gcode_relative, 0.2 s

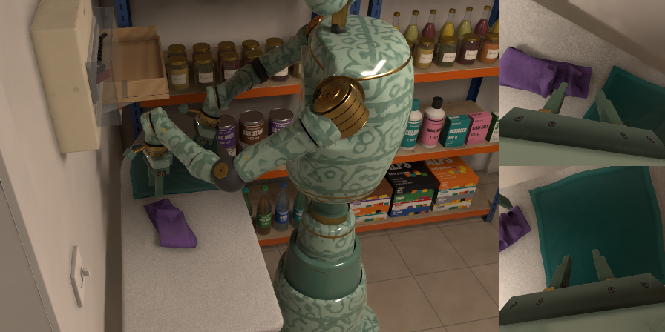R 448 -87 955, 39 12 -91, 26 -96 -1, 40. L 535 98 953, 9 12 -99, 47 -88 -7, 54. Base. Camera 203 1281 1893, 4 -81 -58, -100 -5 1

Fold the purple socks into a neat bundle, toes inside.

T2 G91 G1 X-1.5 Y-1.1 Z-15.4 A0.0 B0.1 C-1.0 S53.6
